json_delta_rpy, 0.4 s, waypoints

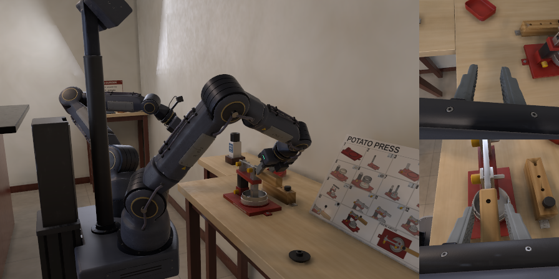R 491 -109 156, 2 76 -65, 100 -3 -1, 42. L 385 267 217, 75 -16 -64, -21 -98 0, 31. Base. Camera -159 -1110 500, 40 90 -20, 91 -41 -2

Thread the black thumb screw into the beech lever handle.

{"right": {"position": {"x": 16.2, "y": -12.8, "z": 35.0}, "rotation": {"roll": -3.6, "pitch": -4.8, "yaw": 11.4}}, "left": {"position": {"x": 0.3, "y": 0.1, "z": 0.6}, "rotation": {"roll": 0.0, "pitch": -0.1, "yaw": 0.0}}}
